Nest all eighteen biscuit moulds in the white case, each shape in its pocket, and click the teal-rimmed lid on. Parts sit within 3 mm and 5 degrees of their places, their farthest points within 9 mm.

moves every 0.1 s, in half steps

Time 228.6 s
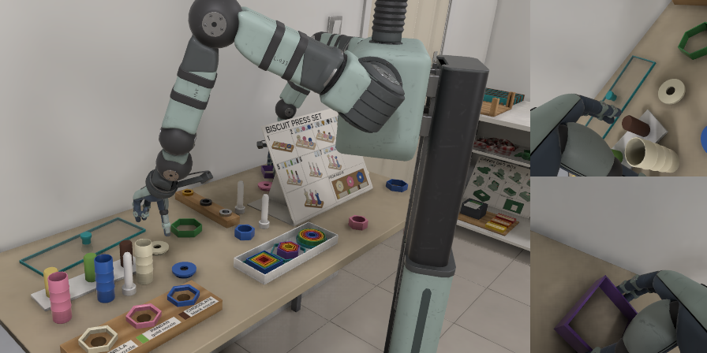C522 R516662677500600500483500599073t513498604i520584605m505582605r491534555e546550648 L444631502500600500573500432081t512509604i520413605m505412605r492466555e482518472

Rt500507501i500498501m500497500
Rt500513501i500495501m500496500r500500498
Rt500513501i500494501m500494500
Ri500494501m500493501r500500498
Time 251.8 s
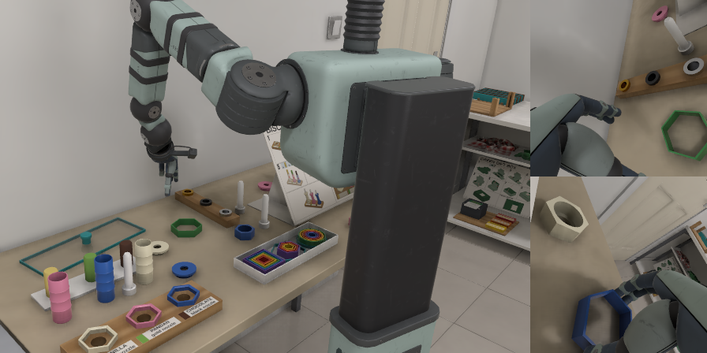C522 R623662659500600500522500598060t513505604i520577605m505577605r491534553e615562586 L444631558500600500502500400081t512509604i520413605m505412605r492466555e447518510

Rr500500498
Rr500500498
hold
R499492498r500500498
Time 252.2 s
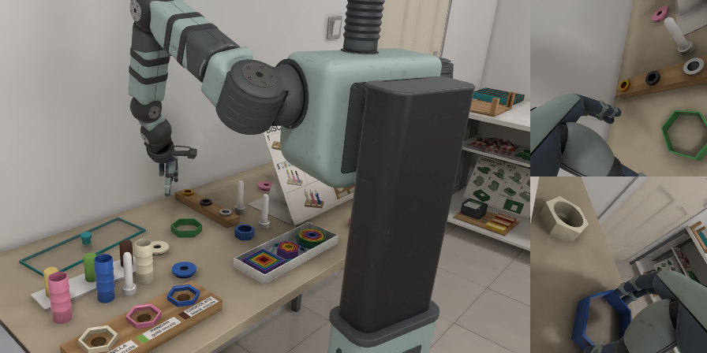C522 R623662659500600500521500598060t513505604i520577606m505577605r491534550e615562586 L444631558500600500502500400081t512509604i520413605m505412605r492466555e447518510

R499486498
R493476488500498500500r500501498
R479468470500494500500e531456492
R460466448500486500500
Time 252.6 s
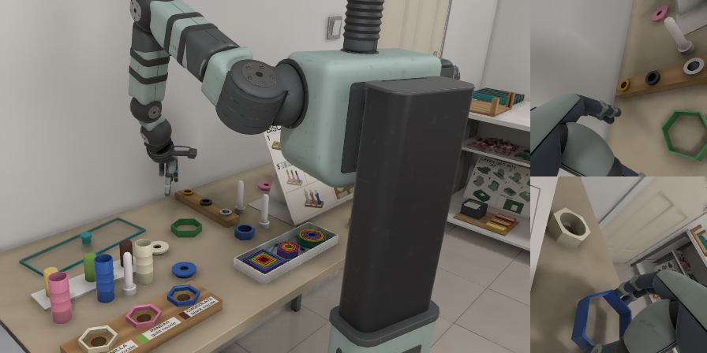C522 R620658656500600500519500598060t513505604i520577606m505577605r491535548e619556586 L444631558500600500502500400081t512509604i520413605m505412605r492466555e447518510

R441472426500480500500t501513500i499494500r500501499
R431480411500476500500
R426486407500472500500
R424490407500468500500
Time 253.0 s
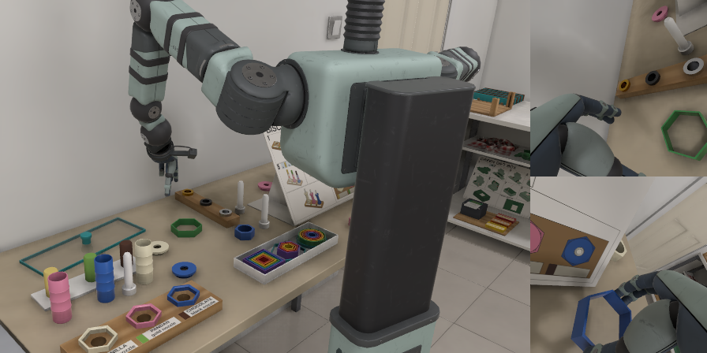C522 R606654638500600500500500600060t513504605i520577606m505576605r491535548e628547581 L444631558500600500502500400081t512509604i520413605m505412605r492466555e447518510

R424492407500466500500e529488479
R426492405500464500500
R426494407499464502500
R426494407499462502500
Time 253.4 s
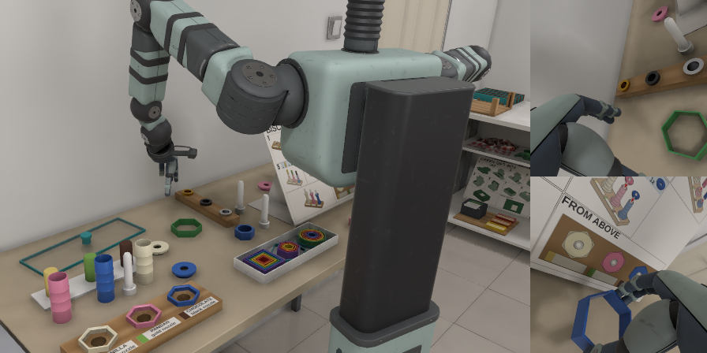C522 R590653619500600500474500597060t513504605i520577606m505576605r491535548e633546578 L444631558500600500502500400081t512509604i520413605m505412605r492466555e447518510

R426494407500460500500
R427494410500460500500
R427494410499460502500e484506512
R428494408499460502500e477512515
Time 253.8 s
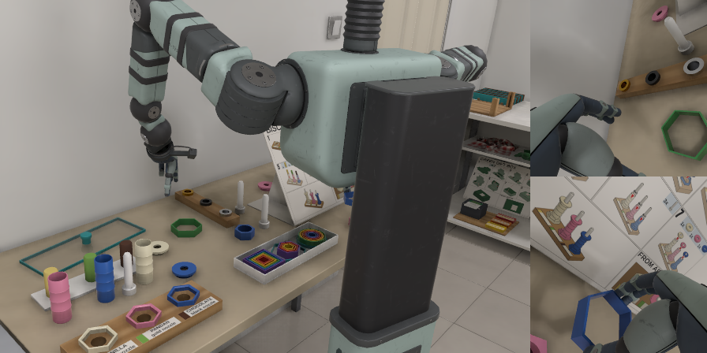C522 R574652600499600500447500585060t513504605i520577606m505576605r491535548e631546579 L444631558500600500502500400081t512509604i520413605m505412605r492466555e447518510

R428494408499458502500
R427494410500458500500
R425494409500460500500
R426494407499462502500
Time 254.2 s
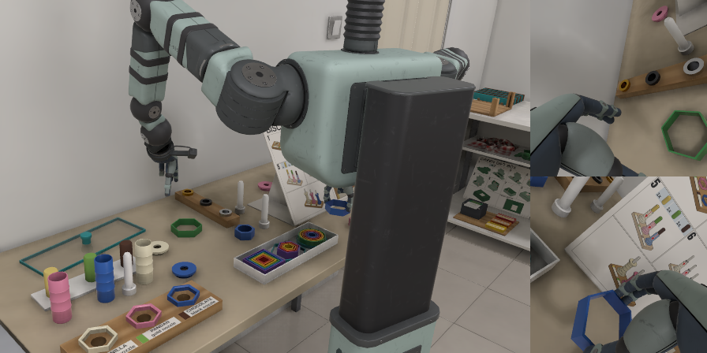C522 R559651581500600499425500566060t513504605i520577606m505576605r491535548e622548584 L444631558500600500502500400081t512509604i520413605m505412605r492466555e447518510

R426496407499462502500
R426496407500462500500e426528528
R426496405500464500500
R426496405499468502500
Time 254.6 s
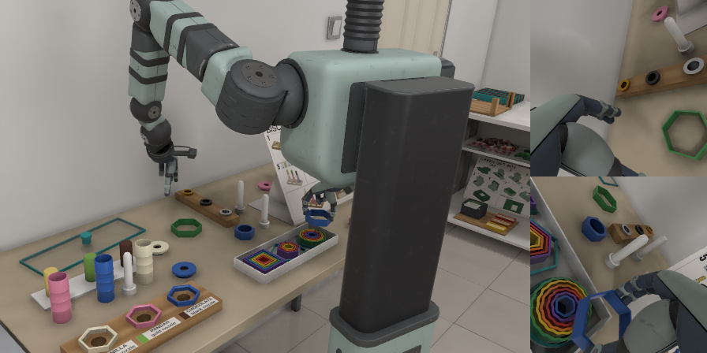C522 R544650562500600499410500543060t513504605i520577606m505576605r491535548e607555590 L444631558500600500502500400081t512509604i520413605m505412605r492466555e447518510

R426498405499470502500
R429500410498472499500
R432506415498476499500
R445512429500482500500e413532491
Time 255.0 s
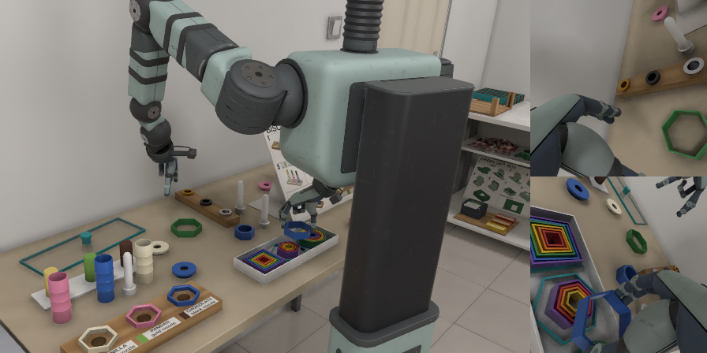C522 R528651544500600498403500525060t513504605i520577606m505576605r491535548e584561592 L443631558500600500502500400081t512509604i520413605m505412605r492466555e447518510

R462518448499488502500
R481516472499494502500
R495508488t499513499i500495500r500501499
hold
